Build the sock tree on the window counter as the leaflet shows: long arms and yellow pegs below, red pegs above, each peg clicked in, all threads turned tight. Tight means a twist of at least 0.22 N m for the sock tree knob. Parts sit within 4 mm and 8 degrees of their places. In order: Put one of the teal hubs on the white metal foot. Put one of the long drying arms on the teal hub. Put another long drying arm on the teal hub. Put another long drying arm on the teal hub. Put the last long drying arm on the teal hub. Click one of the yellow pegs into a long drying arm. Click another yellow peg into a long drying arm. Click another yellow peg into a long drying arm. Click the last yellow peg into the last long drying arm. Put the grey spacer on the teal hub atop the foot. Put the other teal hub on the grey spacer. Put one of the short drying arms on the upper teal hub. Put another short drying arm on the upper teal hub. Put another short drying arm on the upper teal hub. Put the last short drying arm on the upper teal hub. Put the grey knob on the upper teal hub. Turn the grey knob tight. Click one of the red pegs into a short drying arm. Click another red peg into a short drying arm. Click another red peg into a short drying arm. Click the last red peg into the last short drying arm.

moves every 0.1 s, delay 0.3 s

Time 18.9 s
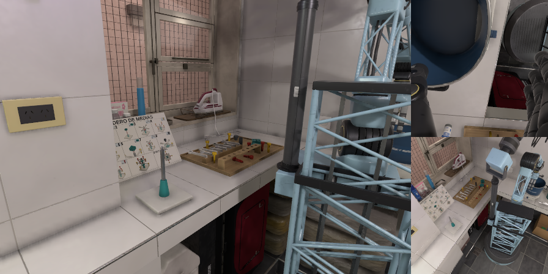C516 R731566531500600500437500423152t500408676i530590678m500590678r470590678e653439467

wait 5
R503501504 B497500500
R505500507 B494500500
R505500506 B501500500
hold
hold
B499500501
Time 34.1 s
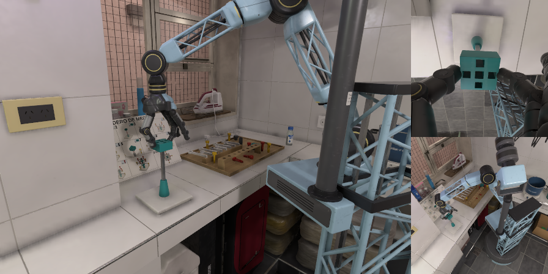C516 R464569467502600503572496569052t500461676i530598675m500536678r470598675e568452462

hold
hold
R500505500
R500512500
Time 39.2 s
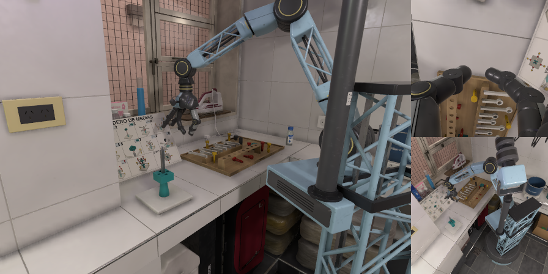C516 R485573522501600496417503556018t500476675i530624658m500518677r470624658e583454493

R514521536499467502500e509516533
R513522535499467502500e509517533
R513522536499468502500i500505496r500501499e510519534
R514522537499468503500
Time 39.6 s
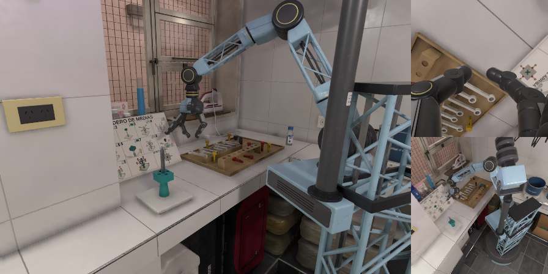C516 R491582537501600494400501510021t500476676i530621660m500521678r470621660e587459507

R514522535499468503500i500503497
R513522533499469503500
R510521528499474502500
R508521520500481502500
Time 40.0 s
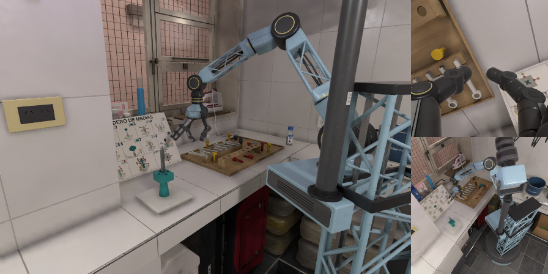C516 R496591553500600492408497461022t500476676i530624657m500521678r470625657e591467522

R504518511500490501500
R502514504500496500500
R500508501
Ri500499501
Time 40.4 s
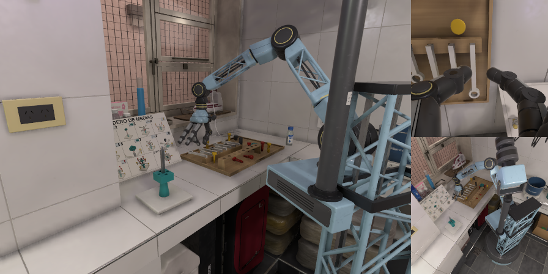C516 R501600565500600490430493429022t500476676i530625656m500521678r470625657e595477534

hold
hold
R500507502501500500500
R499515503502500500500
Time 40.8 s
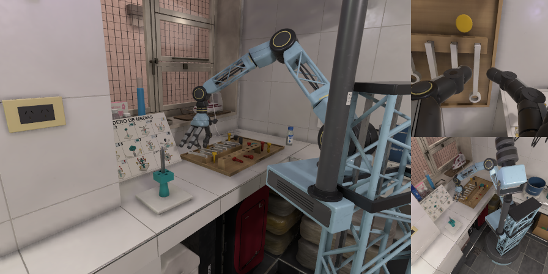C516 R501604566500600490432493427022t500476676i530625656m500521678r470625657e594479536

R499523502
R500527501t500502500m500499500
R501523500t500506500m500496500
R500515500
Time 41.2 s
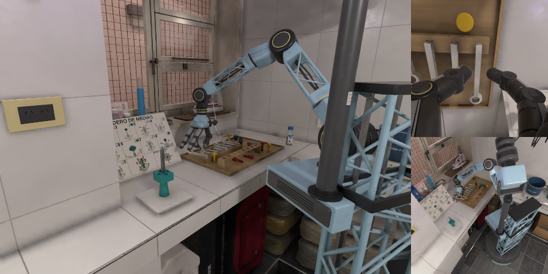C516 R501607567501600492432494427022t500476676i530624657m500521678r470625657e593480536

R500507499t500506500m500496500
Rt500506500m500495500
Rt500506500
Rt500506500m500495500
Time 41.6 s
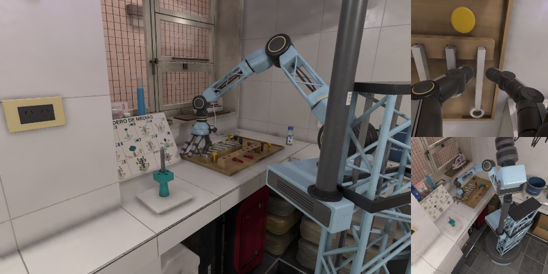C516 R501617567501600492432495427015t500480676i530624657m500519678r470625657e591484539

Rt500504498m500494497r500499501
R500499500t500511495i500494505m500482492r500495504
R500496500t500518490i500493506m500471485r500493506
R500490500t500520490i500493506m500470484r500493506
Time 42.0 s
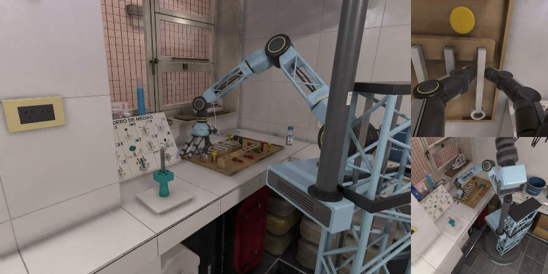C516 R501617567500600492432495427008t500485677i530624657m500516679r470625657e591484539

R499482500t500520490i500492506m500469484r500492506
R499476501t500519491i500492506r500492506
R499472501i500492506r500492506e508491494
R500472501i500492505r500492505
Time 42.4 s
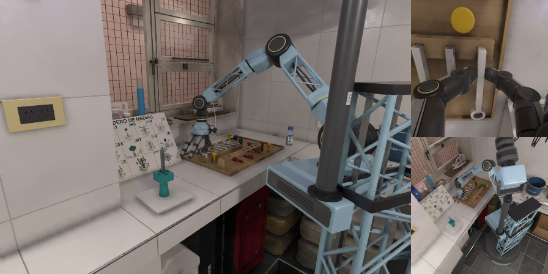C516 R501615567501600492432495427005t500487675i530618662m500514677r470619662e591483538

R500478500i500492505r500492505
R500486500
R500494500i500494504r500493504
hold
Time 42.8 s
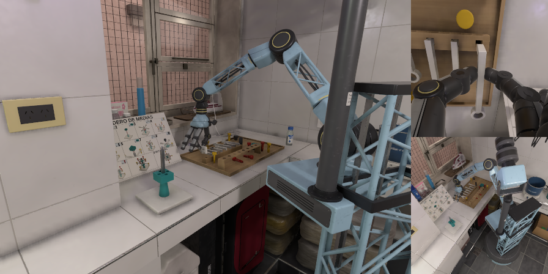C516 R501604567500600492432495427005t500487675i530609669m500514677r470610669e594479535

hold
Ri500500499r500496502
R500499499
R499494498
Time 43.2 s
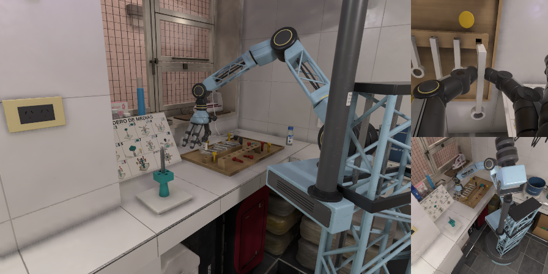C516 R501601567500600492432495427005t500487675i530602674m500514677r470602673e595478534

R497489494i500496502r500498501
R491488480500501501500i500494503
R483489465
R477489454500501501500
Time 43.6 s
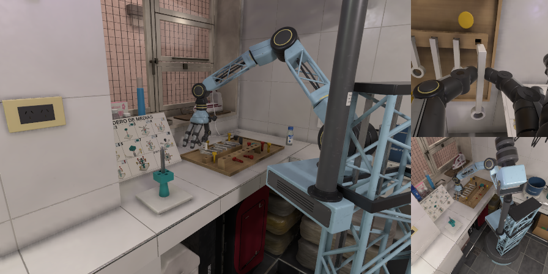C516 R501600567501600492432495427005t500487675i530601673m500514677r470598675e595477534

R474489448501501501500
R474488445501501501500
R473488443500501502500
R473490444
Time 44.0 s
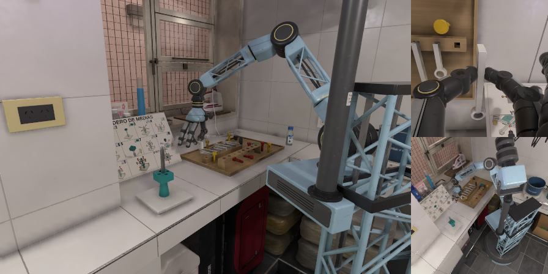C516 R494595554499600492432494427005t500487675i530596676m500514677r470597676e592473528

R473491445500501501500
R472491444500501502500
R472492443500501502500e482496482
R473493444500501502500e480498483
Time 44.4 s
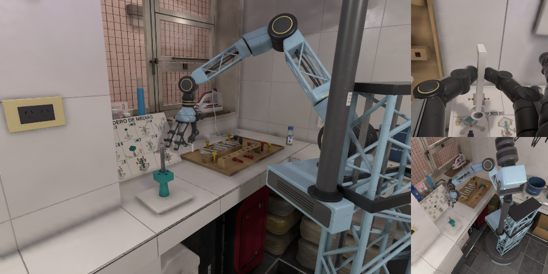C516 R483590530497600493430493428005t500487675i530596676m500514677r470597676e585467518

R472494444500501502500
R472494444500501502500
R473495445
R477499451500501501500
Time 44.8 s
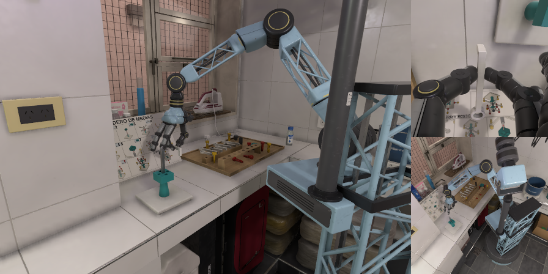C516 R470587506495600494429492430004t500487675i530596676m500514677r470597676e576465509

R481503460500501501500
R488508476
R496511491
R500509499499500501500
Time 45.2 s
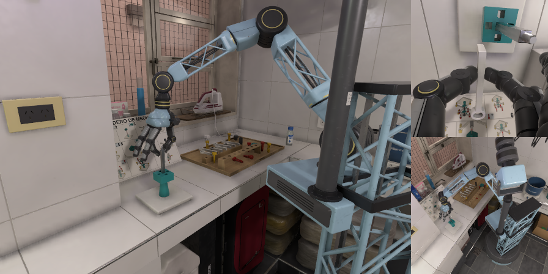C516 R459586483494600495428492431004t500487675i530596676m500514677r470597676e566466500

hold
hold
hold
hold
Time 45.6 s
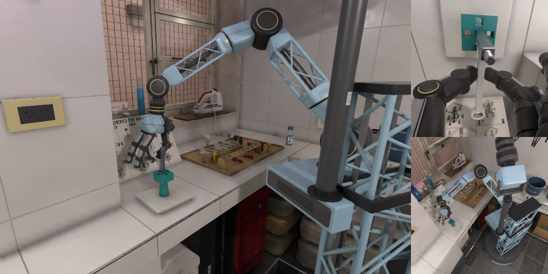C516 R456589476493600495428491431004t500487675i530596676m500514677r470597676e561468498

hold
R501502501
R501506502
R501507502500501500500
R500506501
R500505500
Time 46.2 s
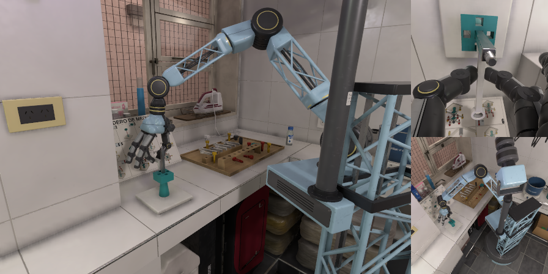C516 R456590476493600494428491431004t500487675i530596676m500514677r470597676e562468498

R500506500
R501509500
R501511500
R500512500
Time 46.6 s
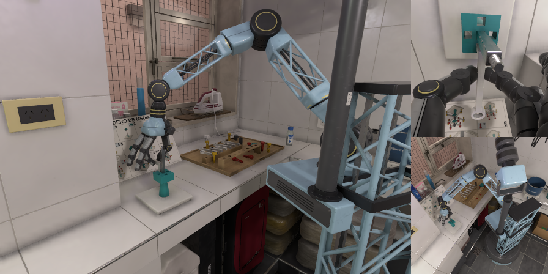C516 R456593477493600494427491432004t500487675i530596676m500514677r470597676e561469499

R500510500
R501506500
hold
hold
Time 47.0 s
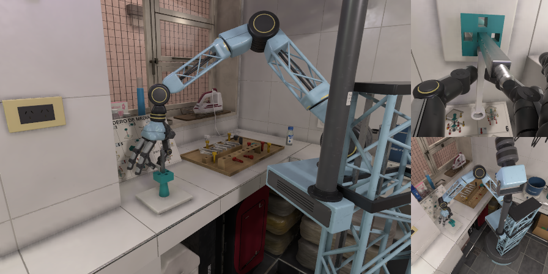C516 R456597477493600494427491432004t500487675i530596676m500514677r470597676e559470500

hold
R500499500t500510496m500483493
R500498500t500501500m500499500
Rt500499500m500501500
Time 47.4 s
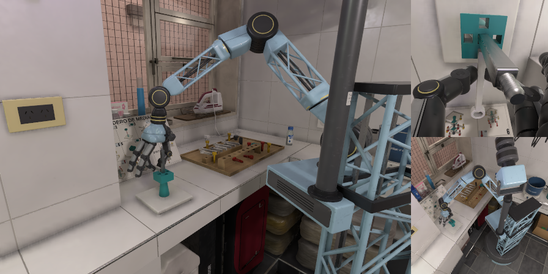C516 R456599477493600494427491432004t500487675i530596676m500514677r470597676e558471500

hold
Rt500499499m500500499
R500499500t500499499m500500499
R500493500t500495499i500502499m500504499r500502499
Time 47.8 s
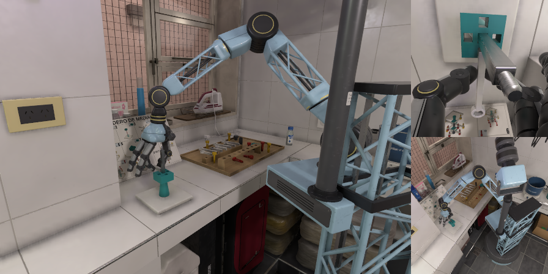C516 R456598477493600494427491432008t500485676i530596676m500517678r470597676e559470500

R501486501t500491500i500515492m500507500r500514492
R506476509i500519489m500506500r500517490
R511470519t500495501i500518489m500502501r500516490
R520478535500499499500i500514490r500514490
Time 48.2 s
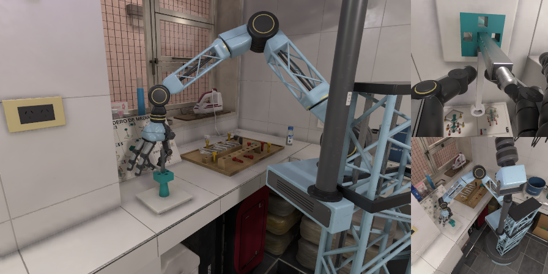C516 R456596477492600494428491432013t500483675i530596676m500519677r470598675e559470499

R527492548i500511491r500511491e528495520
R531502555499499498500r500508493
R532503556i500505496r500504496
R531504554499499498500r500505496
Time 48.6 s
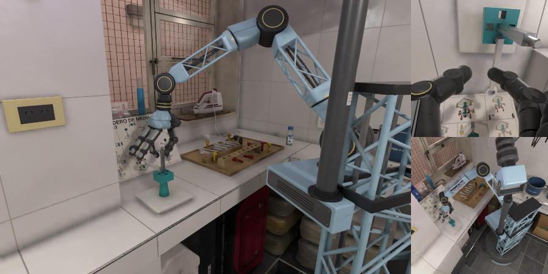C516 R462587488493600495428491431023t500476676i530618663m500522678r470618663e567465501

R531505554r500503497
R531506556500499498500r500505496
R531506555r500502498
R530506554500499499500
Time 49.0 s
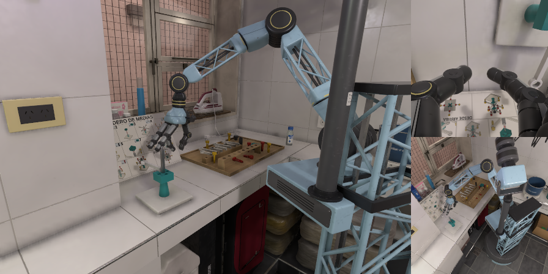C516 R475588511495600493429491430023t500476676i530625657m500522678r470622659e579464510

R530507555500499499500
R531508555500499498500
R531509554499499498500
R531509554e519513523
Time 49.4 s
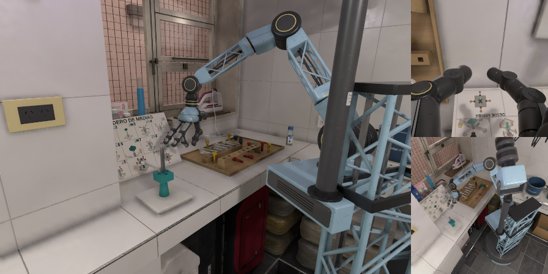C516 R489591535496600492430492429023t500476676i530625657m500522678r470625657e589466518

R531509554500499499500e518514522
R531510554500499498500e516514520
R529510552e514515520
R526512546500499499500
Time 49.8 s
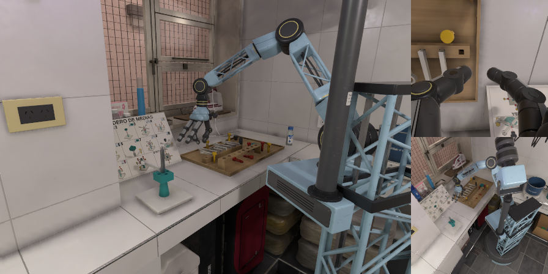C516 R502595558498600491431492428023t500476676i530625657m500522678r470625657e598470528

R522514537
R512515522501500499500
R504514509
R500508500
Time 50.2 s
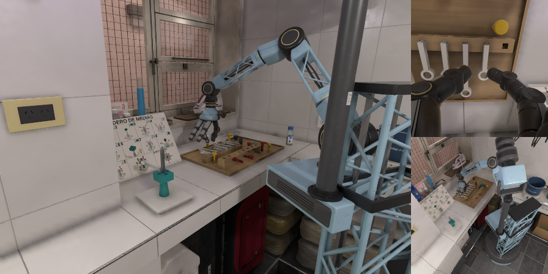C516 R514599579499599490432492427023t500476676i530625657m500522678r470625657e604477537

hold
R501500500
hold
R500501500
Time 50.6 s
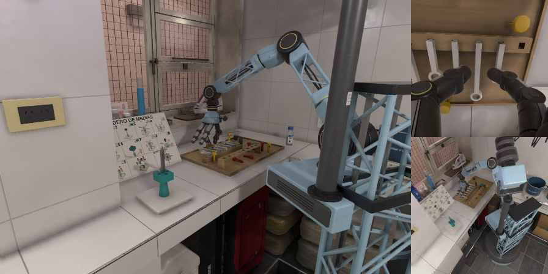C516 R516604583500600491432493427023t500476676i530625657m500522678r470625657e605481540

R500507500
R500515500
R500523500500499500500
R500526499t500502500m500498500
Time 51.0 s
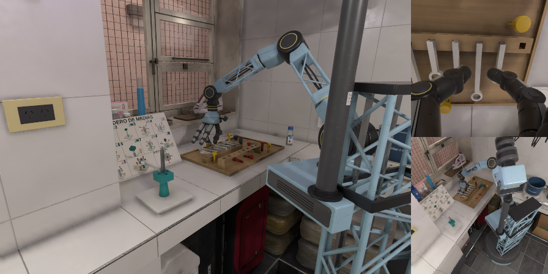C516 R516604583500600491432494427023t500476676i530625657m500522678r470625657e605480540

R500522499t500505500m500495500
R500515500t500505500m500495500
R500507500t500505500m500495500
Rt500505500m500495500
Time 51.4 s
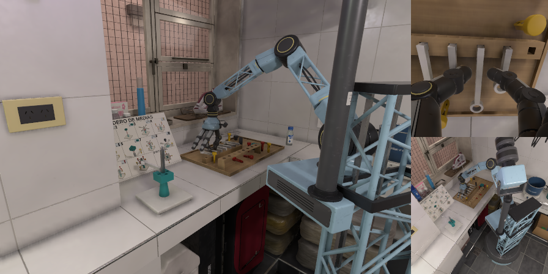C516 R516614583500600491432493427021t500477676i530625657m500521678r470625657e603484543

Rt500505500m500495500
Rt500505500m500495500
Rt500503499m500494498
R500499500t500510495i500497503m500483492r500495504
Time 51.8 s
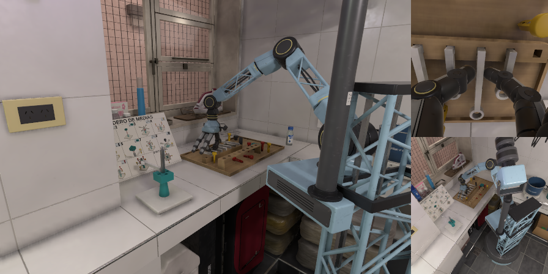C516 R516617583500600491432494427010t500482676i530625657m500515678r470625657e602486544

R500496500t500517491i500493506m500472485r500493506
R500491501t500520490i500493506m500469483r500493506
R500483501i500492506r500492506
R499476501i500492506r500492506
R499471501i500492506r500492506
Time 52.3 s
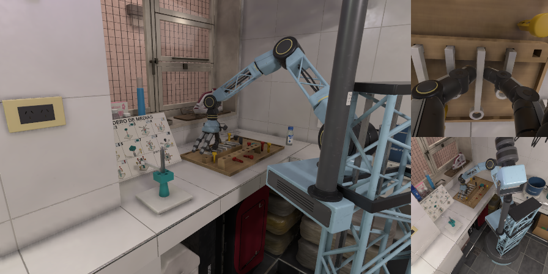C516 R516617583500600491432494427005t500485675i530622659m500513678r470621660e602486544

R500471500i500492505r500492505
R500478500i500492505r500492505
R500487500i500493504r500492505
R500494500i500492504r500492505
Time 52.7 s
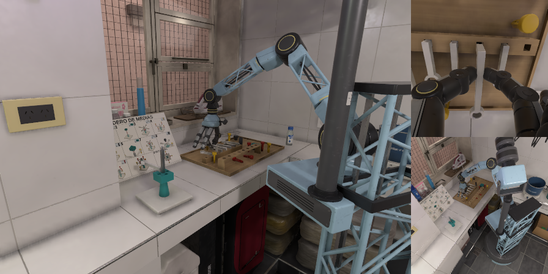C516 R516607583500600491432494427005t500485675i530613667m500513678r470612667e603482541

hold
Ri500494503r500496502
Ri500494503
hold
